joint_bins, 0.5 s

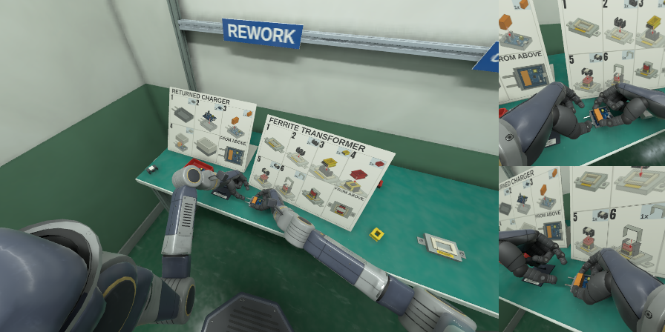R joints 39 36 -103 91 -7 -33 113, 477 84 24, 12 76 -64, 99 -14 2, 15, tips 16 26 124, 16 67 125, 7 45 63, -10 43 56, -22 42 51. L joints 5 10 8 98 40 -80 -6, 482 131 57, -8 -57 -82, -99 13 0, 18, tips 15 -24 125, 15 -70 125, 6 -44 74, -10 -40 66, -22 -39 59. Torso joints 583. Base. Head 14 48. Camera 109 19 642, 65 16 -75, 24 -97 0

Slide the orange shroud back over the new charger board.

128 128 128 128 128 128 128 64 127 118 129 128 138 129 128 127 132 128 126 131 128 126 130 128 128 128 128 128 128 128 46 128 128 128 128 128 128 128 128 128 128 128 128 128 128 128 128 128 128 128 128 128
